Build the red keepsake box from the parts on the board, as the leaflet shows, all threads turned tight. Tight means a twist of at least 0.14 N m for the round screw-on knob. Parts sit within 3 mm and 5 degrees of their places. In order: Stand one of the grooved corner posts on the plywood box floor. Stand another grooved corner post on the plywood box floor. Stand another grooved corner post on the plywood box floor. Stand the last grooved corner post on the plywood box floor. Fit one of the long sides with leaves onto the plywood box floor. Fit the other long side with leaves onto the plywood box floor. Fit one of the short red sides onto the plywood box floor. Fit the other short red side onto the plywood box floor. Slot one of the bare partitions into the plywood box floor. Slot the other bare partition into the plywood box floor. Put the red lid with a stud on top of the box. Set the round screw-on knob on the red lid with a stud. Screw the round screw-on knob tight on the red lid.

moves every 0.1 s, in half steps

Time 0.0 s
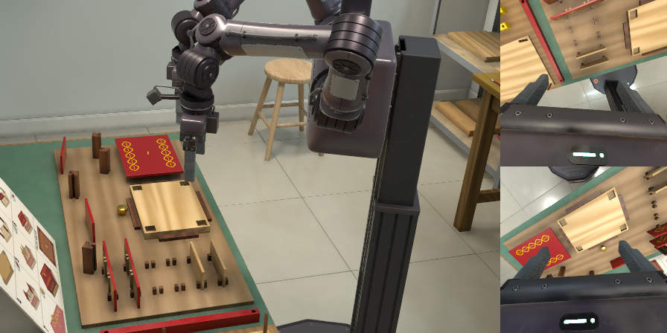C529 R472705683500600500489500401110e533606733 L483697602500600500511500599110e555616577

R503498501 L503498501
R503494501 L503494501
R503482503e497486497 L503482503e496482502
R503466503e495468498 L503466503e496466500
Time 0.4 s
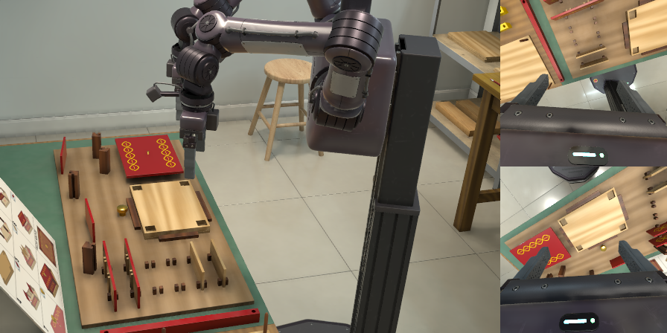C529 R472702683500600500489500401110e533605733 L483695602500600500511500599110e555614577

R503454503e497460497 L503454503e496456502
R503448503e501458497 L503446503e498454505
R503450501e501460497 L503448501e497456503
R503458501e497462497 L503458501e494460501
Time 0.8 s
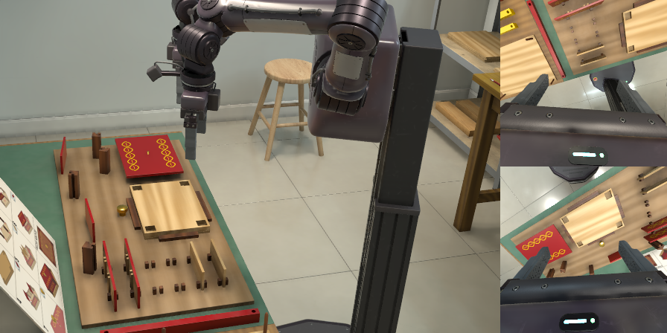C529 R472691683500600500489500401110e534595733 L484684602500600500511500599110e556604578

R503462501e495464498 L501462502e494460501
R501462502e495464498 L501462502e494460501
R502460504e497462497 L503460503e496460500
R503464503e497462497 L503462503e495460498
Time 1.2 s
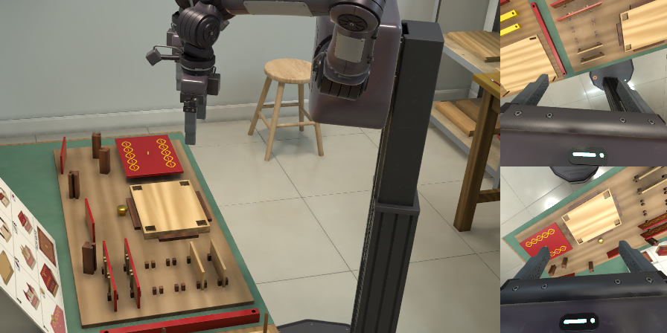C529 R472682683500600500489500401110e534586733 L483675602500600500511500599110e555596578

R505474502e491468495 L503472503e492466497
R503488503 L505488502
hold
hold
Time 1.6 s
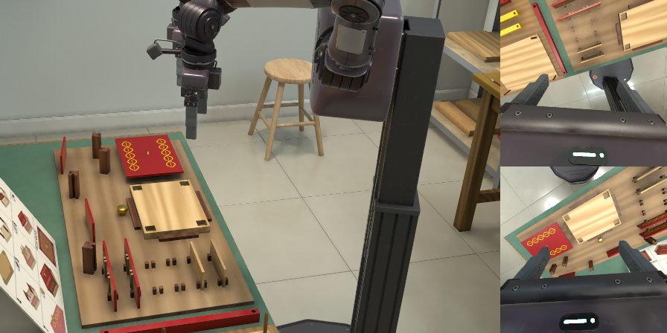C529 R472680683500600500489500401110e533582733 L484673602500600500511500599110e555592577

L501496502
hold
hold
B500500505
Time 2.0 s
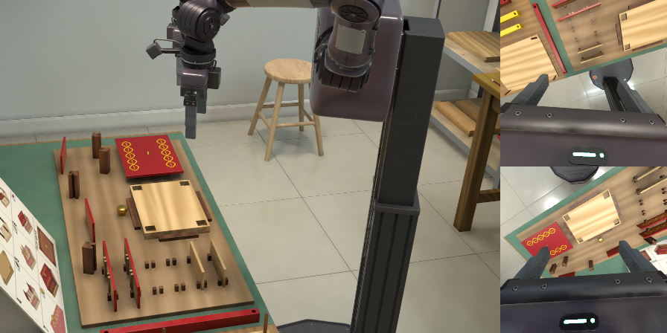C529 R472680683500600500489500401110e533582733 L484673602500600500511500599110e555591577

B501500514
B502500525
B503501534
B503501543
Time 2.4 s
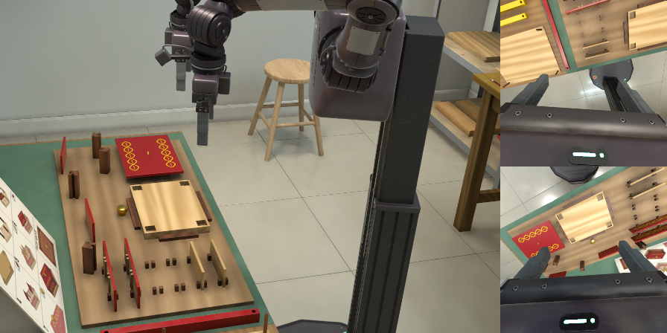C529 R472680676500600500496500400110e529582729 L489673596500600500504500600110e562591575

B503501551
B504501558
B505501564
B505501569
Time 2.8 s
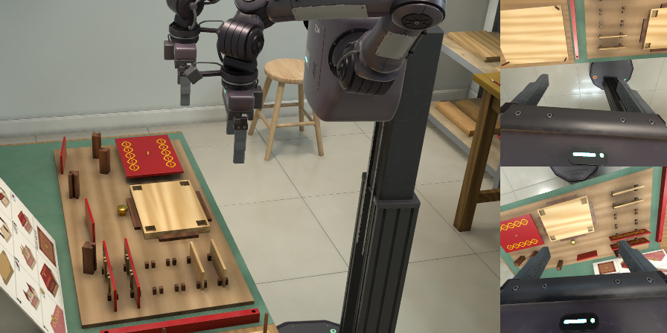C529 R473680653500600500517500401110e520582719 L506673577500600500484500599110e579591573

B505501573
B505501576
B506501578
B506501578
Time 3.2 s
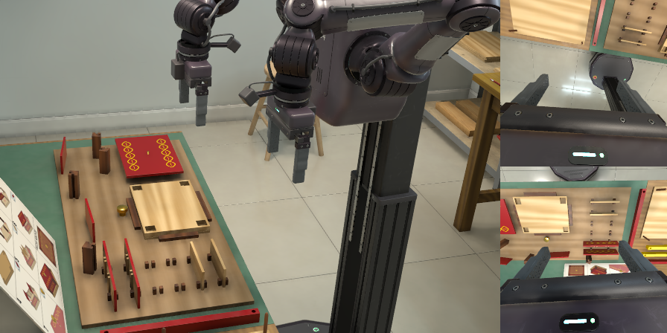C529 R481680627500600500539500408110e511582702 L531673562500600500461500592110e603591575

B505501576
B505501574
B505501571
B505501566
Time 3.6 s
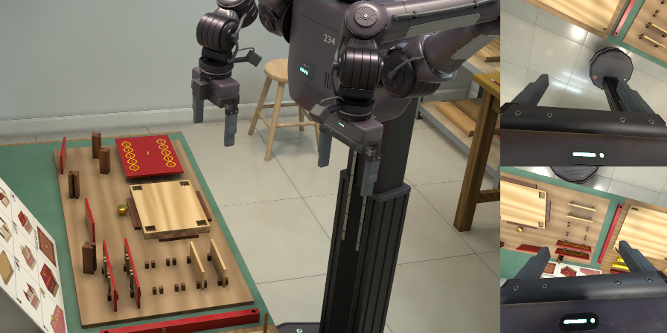C529 R492680608500600500557500418110e506582685 L554673554500600500443500582110e625591582

B504501560
B504501553
B503501545
B503500536
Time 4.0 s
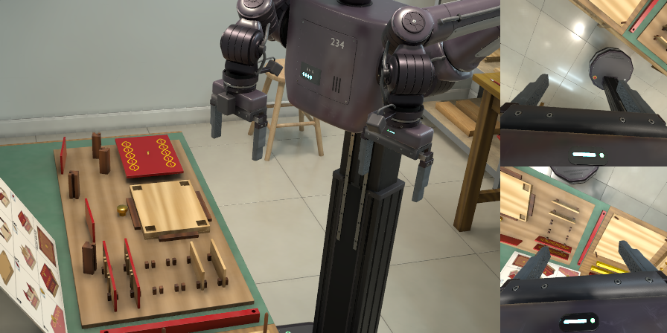C529 R506680592500600500571500430110e505582672 L576673550500600500429500571110e639591590

B502500527
B501500518
hold
hold
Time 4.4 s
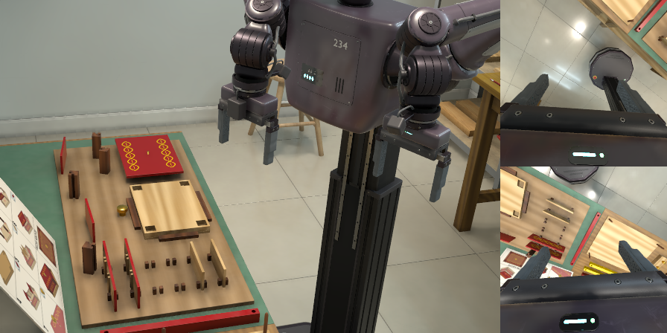C529 R509680589500600500574500433110e505582667 L582673550500600500426500567110e644591594

hold
hold
hold
hold
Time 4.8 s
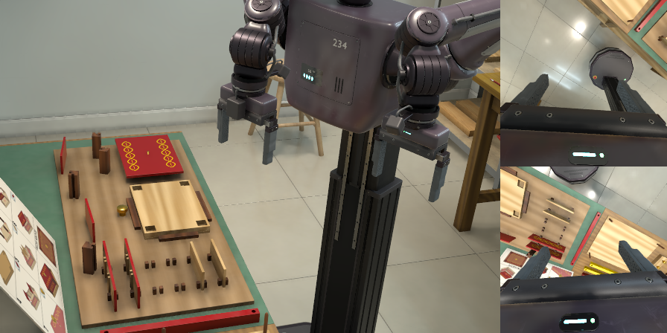C529 R509680589500600500574500433110e505582667 L581673550500600500426500567110e644591594

R485500506500510500460
R466504512500522500460
R440510517500542500460
R415516521500564500500
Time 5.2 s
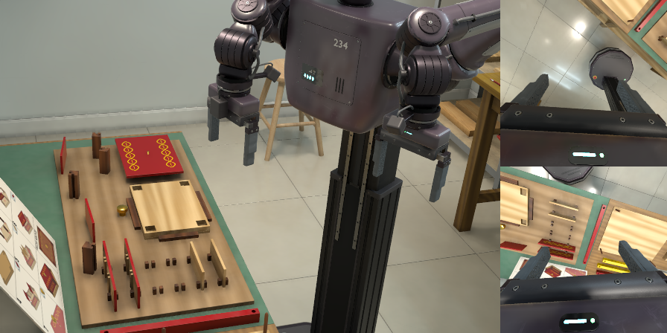C529 R499682591500600500555500417108e501583668 L582673550500600500426500567110e644591594

R404522524498580501500e432524505
R404528524498592501460e408542504
R407530522500596500460e394564501
R409530521500598500465e397576502
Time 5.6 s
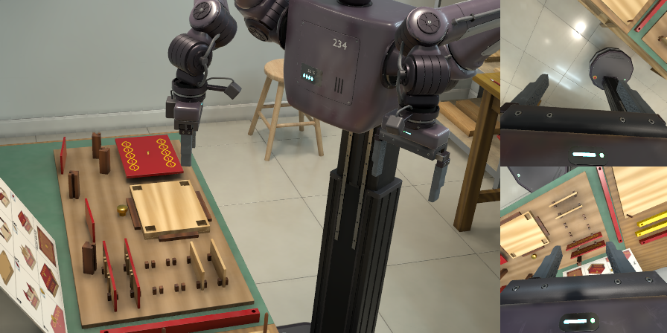C529 R480687595500600500497500400070e481592670 L581673550500600500426500567110e644591594

R412530524500600500500e423564507
R415532525501602502500e449550507
R421534523501602502500e460544504
R424536519500602500500
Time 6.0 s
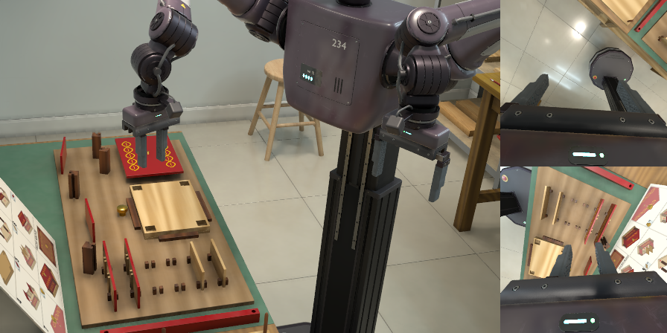C529 R459696600501600500420500440036e467604673 L582673550500600500426500567110e644592594

R424538519500604500500
R424544519501604502500
R427548518501604502500
R431552516498602501500
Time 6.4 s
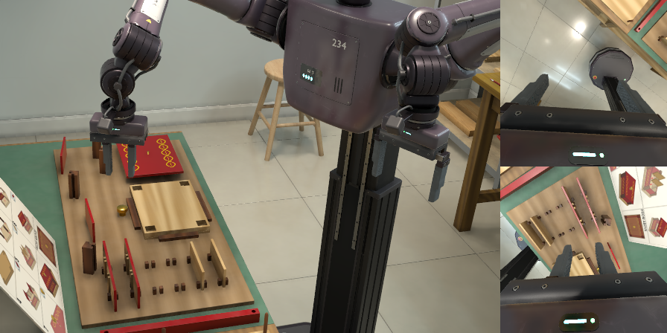C529 R442706603500600500401500516036e460615674 L581673550500600500426500567110e644592594

R435560517498602501500
R442566516500602500500
R450576515501602502500
R459584511501600502500
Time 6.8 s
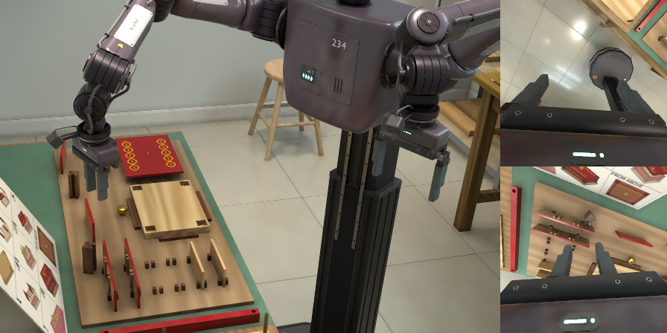C529 R431720606500600500434500575036e455628673 L581673550500600500426500567110e644592594

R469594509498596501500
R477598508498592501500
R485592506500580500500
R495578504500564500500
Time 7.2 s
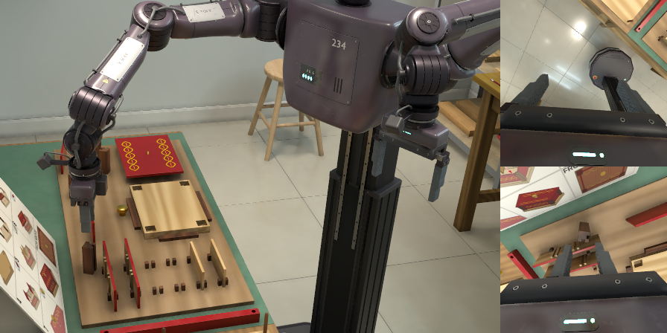C529 R425744607501600500504500600036e454645670 L581673550500600500426500567110e644592594

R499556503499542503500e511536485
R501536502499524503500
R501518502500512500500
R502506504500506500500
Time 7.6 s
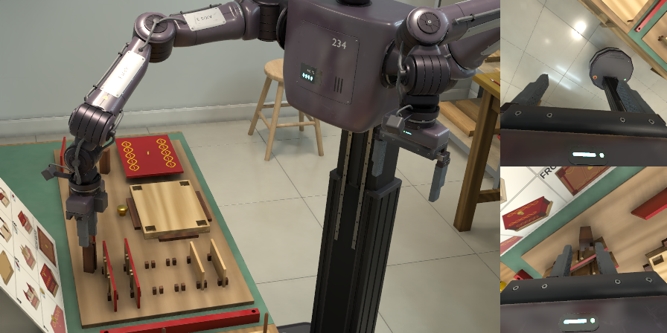C529 R425751607500600500521500598036e455651668 L581673550500600500426500567110e644591594

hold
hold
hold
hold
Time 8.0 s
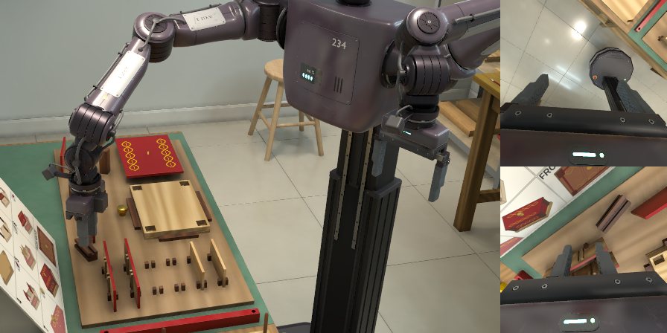C529 R425751607500600500522500598036e455651668 L581673550500600500426500567110e644591594

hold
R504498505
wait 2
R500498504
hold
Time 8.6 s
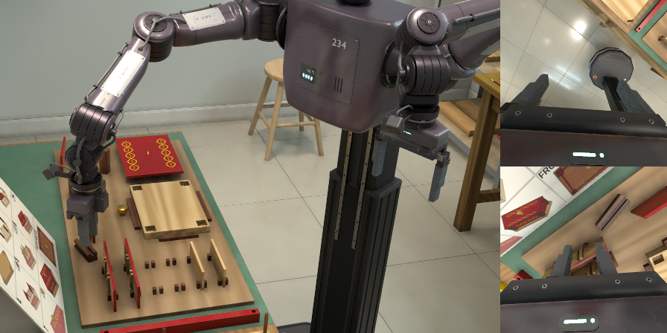C529 R425751607500600500522500598036e455650669 L581673550500600500426500567110e644591594

R500496504
R500490511498508494500
R499484522497520488497
R491488545493542479500
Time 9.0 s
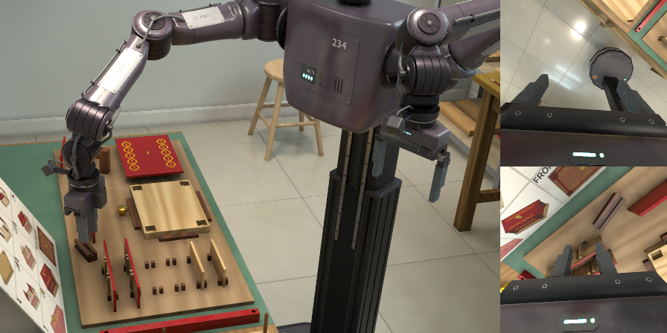C529 R425750608503600499526500596036e453650671 L581673550500600500426500567110e644591594

R486494560487564469500
R483506563481570465500
R484518555479564470500
R491524534483546481500
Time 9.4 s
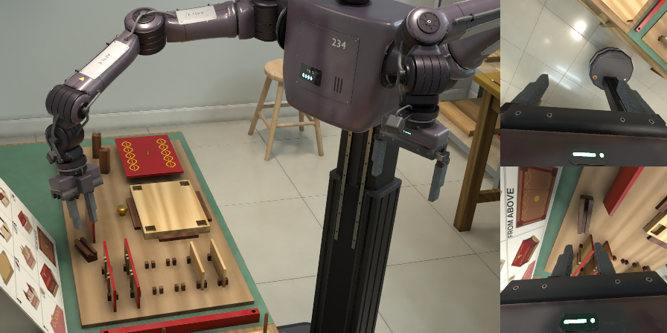C529 R421751621522595479571499571033e448656691 L581673551500600500426500567110e644591594

R497524514489528489500
R502516499493514494500
R504506498
R504500498
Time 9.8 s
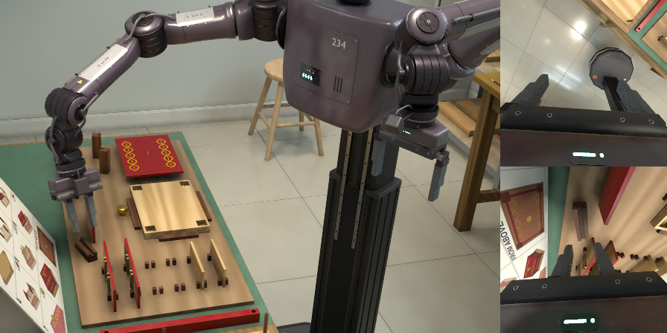C529 R420755623524593471580498560033e448659696 L581673550500600500426500567110e644591594

R503500501500500500500
R502498504
hold
R503498501
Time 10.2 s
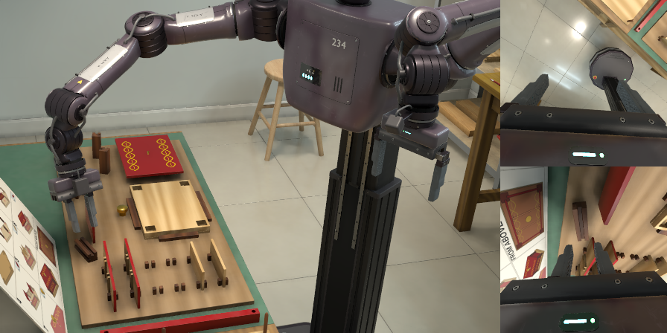C529 R420755623524593471580498560033e448659696 L581673550500600500426500567110e644591594

R504508500
R504518500500502500500
R502528499
R502534499
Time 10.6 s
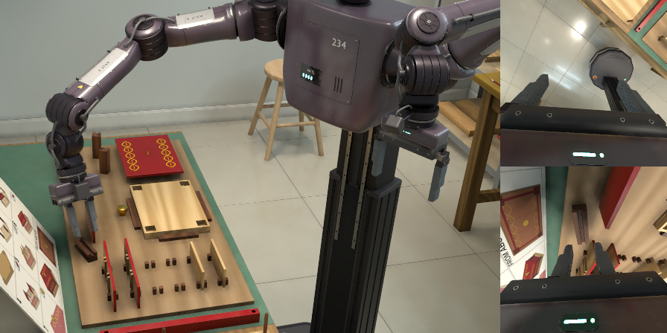C529 R420758623524593471580498560033e448661695 L581673550500600500426500567110e644591594

R502538504
R502538504
R501536502
R503532501
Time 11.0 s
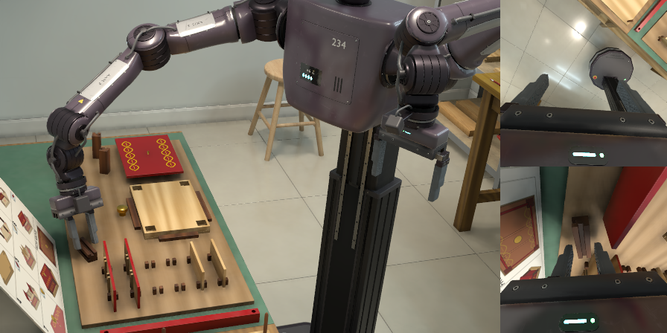C529 R420766622524593471580498560033e450666691 L581673550500600500426500567110e644591594

R503524501
R503516503
hold
R501500502
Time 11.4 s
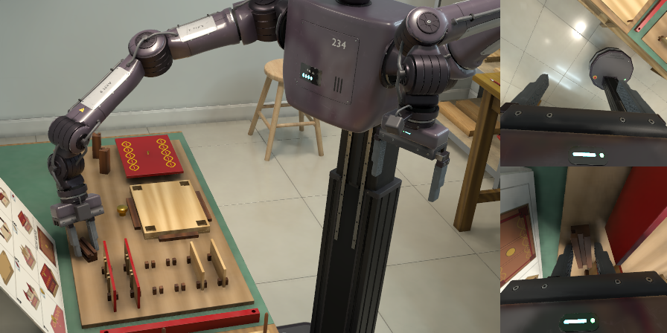C529 R420772623524593471580498560033e451668689 L581673550500600500426500567110e644591594

R501498502500500500467
R503498501
hold
R503498501
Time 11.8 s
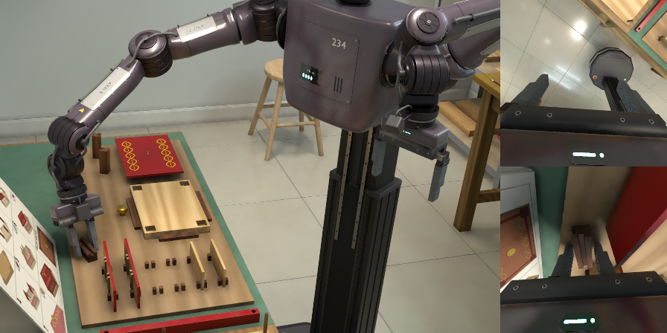C529 R420772622524593471580498560027e451668688 L581673550500600500426500567110e644591594

hold
hold
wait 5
R505498502
hold
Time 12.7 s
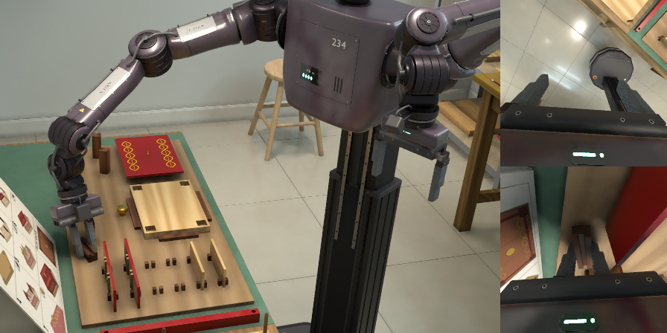C529 R421772622524593471580498560023e451668688 L581673550500600500426500567110e644591594

hold
hold
R501488502
R501472502
R503448501
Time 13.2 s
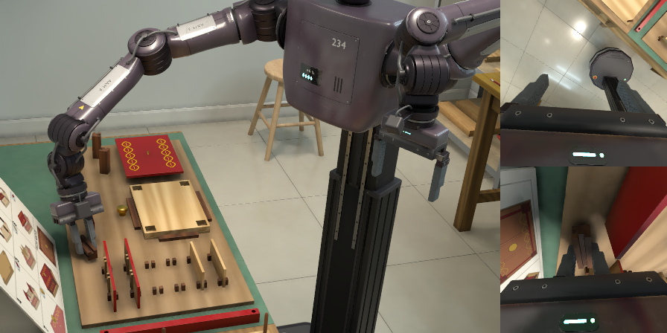C529 R420769622524593471580498560023e451667690 L581673550500600500426500567110e644591594

R505432507501498502500
R515434520508486508500e488454527
R527448534514472513500e487452516
R537468545522460521500
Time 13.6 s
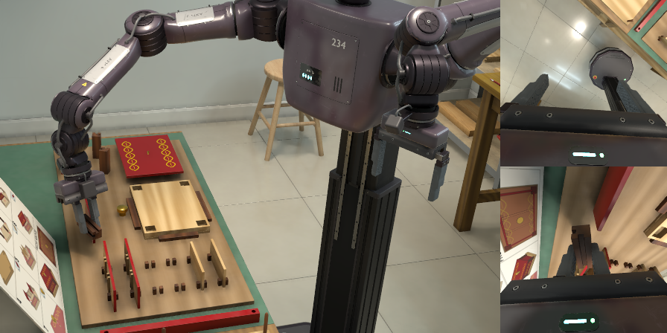C529 R423756626521595478573499568023e447657697 L581673551500600500426500567110e644592594

R542488554525450528500
R540496553526444535500
R534498551523444538500
R533498547516444539500
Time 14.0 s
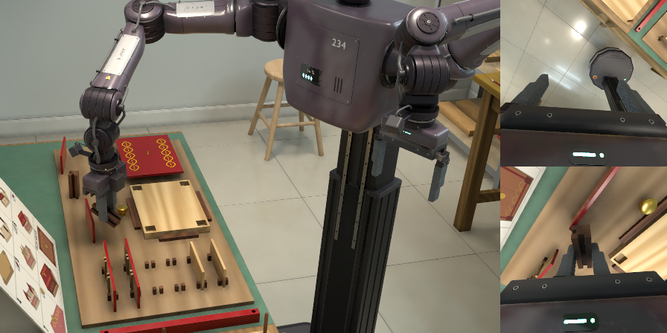C529 R432754637499600502540499592023e446651701 L581673550500600500426500567110e644591594

R530496544513442540500
R528496540507442543500
R527496534501444543500e500490530
R529498531497442545500e503496538
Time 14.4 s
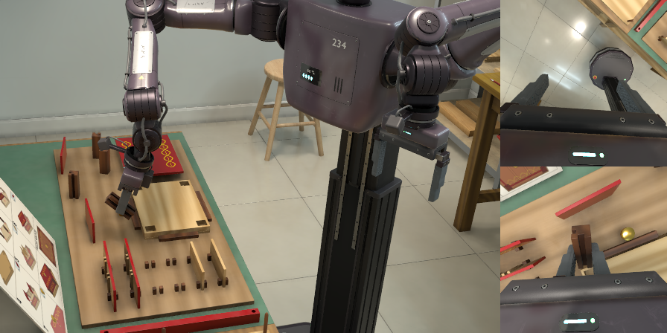C529 R438754646466594500497499600023e446649708 L581673550500600500426500567110e644592594

R527496528494444542500e505506559
R523498523491458530500e510508565
R517498515492474521500e512510558
R513496510492478517500e519510559
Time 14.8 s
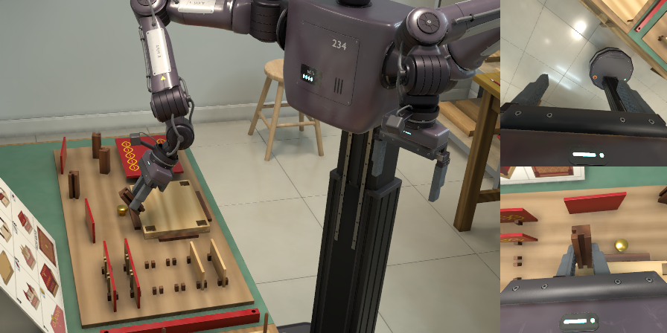C529 R443753650447583481465499594023e448650721 L581673551500600500426500567110e644591593

R513498510493478514500e519504559
R513498510493478514500e522506556
R515498509493478514500e517504541
R515498509490478513500e511506526
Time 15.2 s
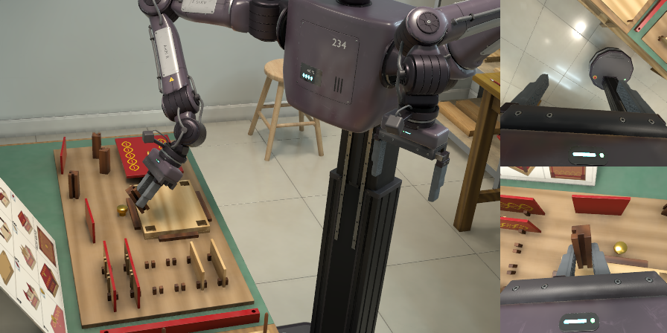C529 R446753652444577470452499588023e452651733 L581673550500600500426500567110e644592593

R513498510488480514500e510514518
R513498510488478514500e508518514
R513496510490478513500e506518508
R515496509489478515500e508524508
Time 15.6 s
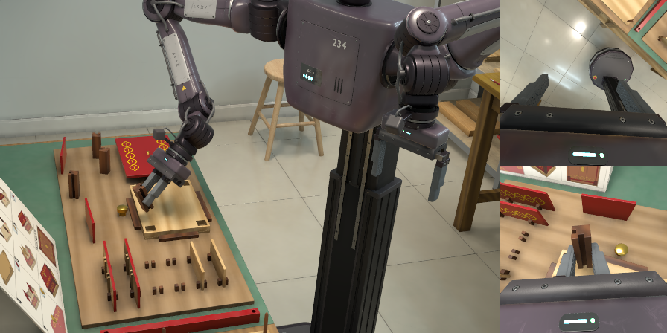C529 R449753655443569455439500579023e455654737 L581673550500600500426500567110e644592593

R527500517480466519500e511530511
R540504527472454525500e513534514
R542508528471454523500e513536510
R538516523473460518500e509538501
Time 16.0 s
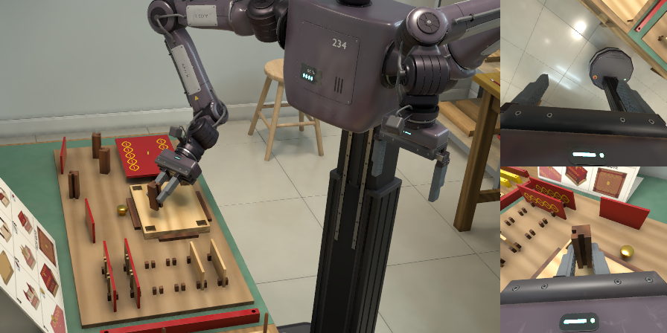C529 R456755660452549427417500556023e457661739 L581673550500600500426500567110e644592593

R525518513481470512500e506534493
R513516505488482507500e503526492
R506510499493492503500e502516495
R504506500e503508501
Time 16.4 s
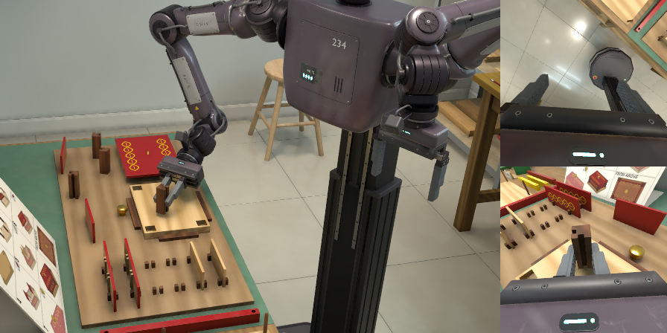C529 R460758661461538416409500542023e458667738 L581673550500600500426500567110e644591593

R503506501500498500500e503506501
R501510502e503506501
R500510500e504508500
R500508500e504510500
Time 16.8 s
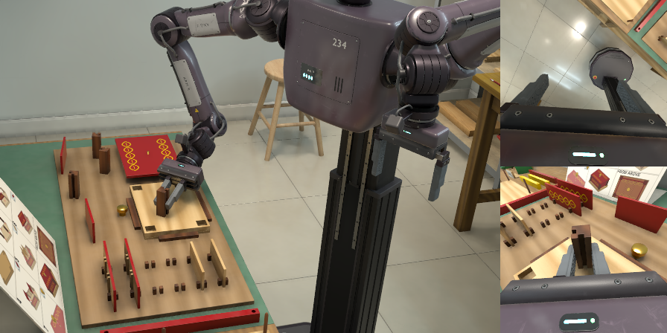C529 R460760661462537415409500541023e459669739 L581673551500600500426500567110e644591593

hold
hold
hold
R503502501500500500519
hold
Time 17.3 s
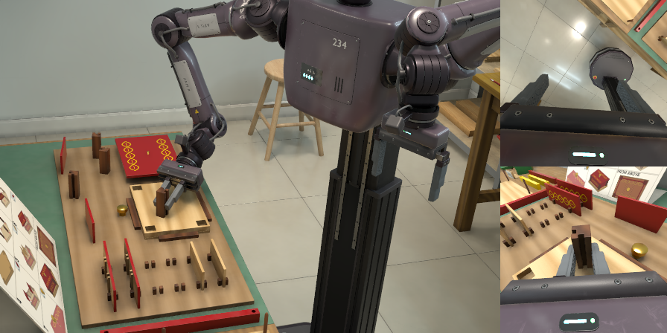C529 R460760661462537415409500541023e460670739 L581673550500600500426500567110e644591593

hold
R503502501502500499500
hold
hold
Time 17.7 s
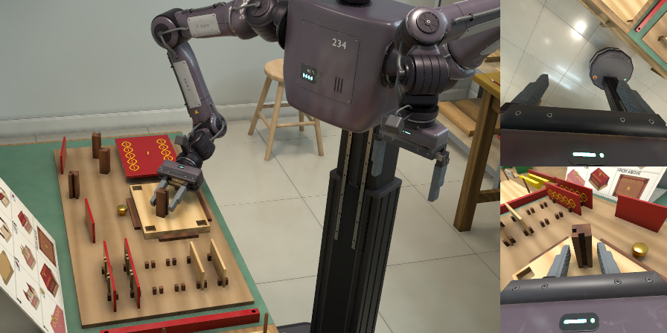C529 R460761661462538415409500541042e459669739 L581673550500600500426500567110e644591593

hold
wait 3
R500500500
hold
hold
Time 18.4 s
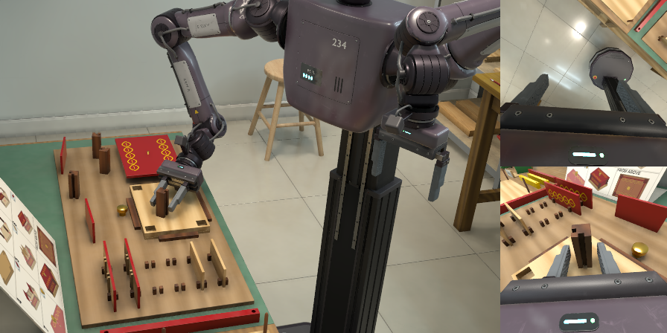C529 R460761661462538416409500541042e459669739 L581673550500600500426500567110e644591593

hold
R501486502
R501468502e508472529
R503440501e517450549
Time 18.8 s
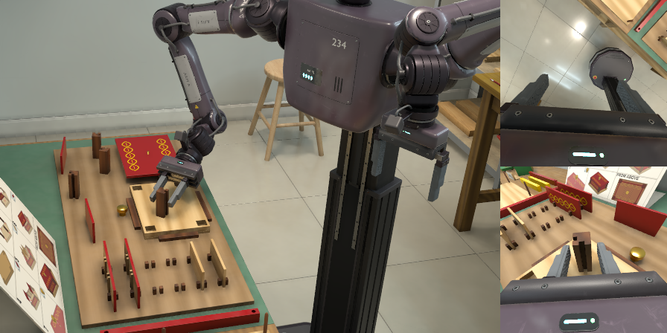C529 R460756661462538416409500541042e460667742 L581673550500600500426500567110e644591593

R502422504504500498494e521424559
R502438504520500491500
R503468501540500481500
R505486502547498478500
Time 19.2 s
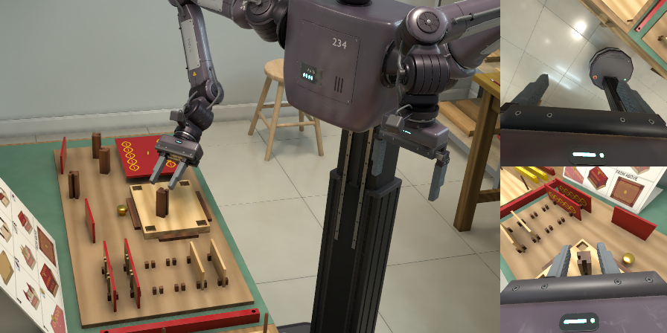C529 R460745661466557425409500541040e467648755 L581673551500600500426500567110e644591593

R507496506549496477500
R507500506547498478500
R505502507544498481500
R505502507544498481500
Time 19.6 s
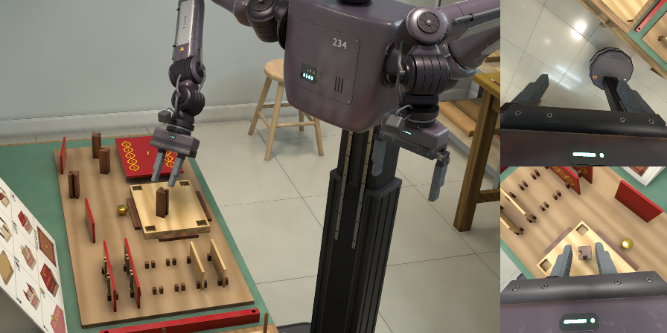C529 R461745662478583449408500540036e472641760 L581673550500600500426500567110e644591593

R505502507544498481500
R502504506544498481500
R502504504543500479500
R501504502544500481500
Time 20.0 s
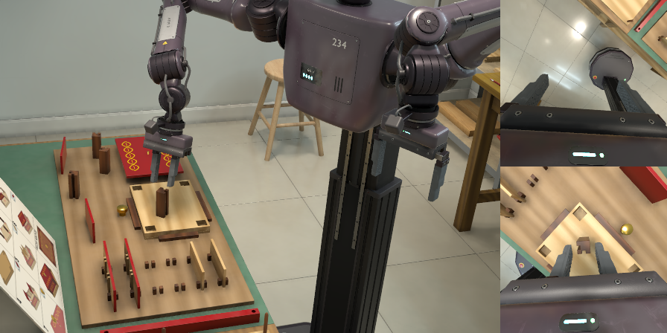C529 R460745663491597479408500540036e462649749 L581673550500600500426500567110e644591593

R503506501541498483500
R505506502531500487500
R506506504520500491500
R506504504511500495500
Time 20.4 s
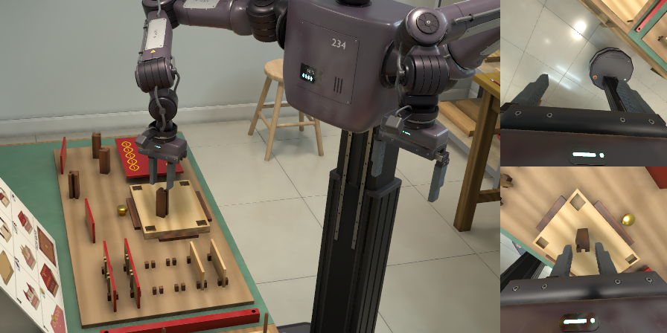C529 R460746663499600499408500539036e454656734 L581673550500600500426500567110e644591593

hold
hold
hold
hold
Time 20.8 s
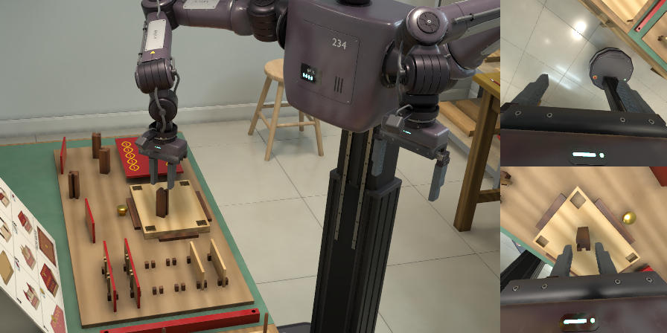C529 R460746663499600500408500540036e453656733 L581673551500600500426500567110e644591593

R503508501502500499500
R503518501
R503534501500502500500
R501548502
